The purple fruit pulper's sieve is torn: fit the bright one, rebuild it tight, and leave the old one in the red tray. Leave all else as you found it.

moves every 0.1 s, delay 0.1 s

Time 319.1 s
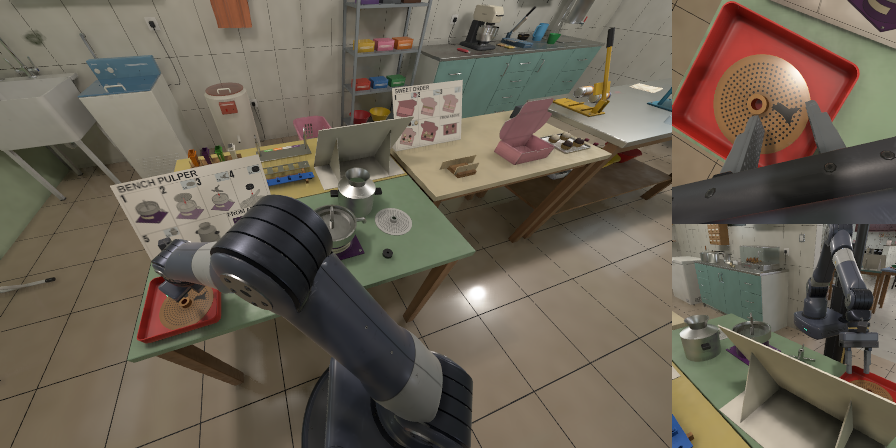C548 R401651325462590521549500587046e488546282

R546476523500509500500
R546478522500510500500
R546479522500510499500
R548479523500510499500
R547480523500509500500
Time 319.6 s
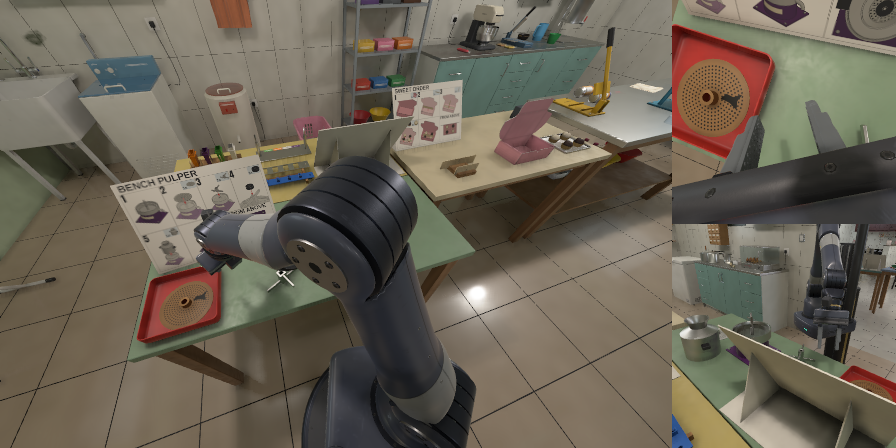C548 R426639337467590527564500577046e506536281

R548481523500509500500
R548482523500510499500
R548483524501510499500
R549483524501510499500
R549484523500509500500
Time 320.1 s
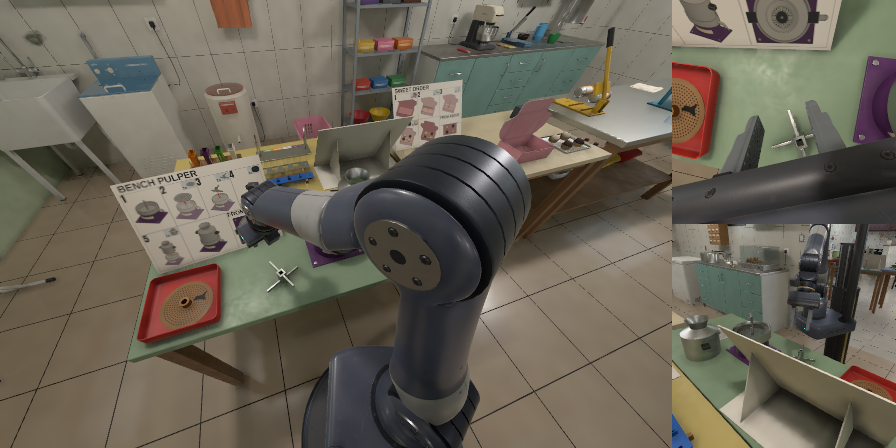C548 R452629350472590533576500564046e520531277

R549485524500509500500
R548487523500510499500
R549488524500510499500
R550488524500510500500
R550490524501510500500
